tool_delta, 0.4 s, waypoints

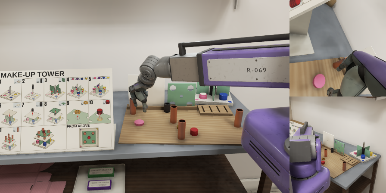R -24 449 942, 16 98 12, -58 0 81, 27, tips 15 16 122, 15 79 123, 6 37 87, -9 31 78, -18 32 70. Base. Camera 538, 0 39 92, 100 1 0

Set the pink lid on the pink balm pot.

R517500558500501500499t500500500i500500500r500500499l501499500 B500500500
